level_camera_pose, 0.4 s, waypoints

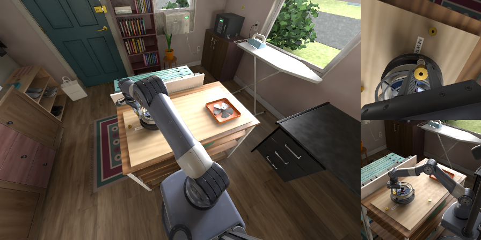R -298 633 561, 0 100 0, -83 0 56, 29. Base. Head -22 52. Camera 796, 0 79 62, 100 0 0
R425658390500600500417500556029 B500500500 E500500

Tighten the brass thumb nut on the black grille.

R426658390500600499492501600021 E501499
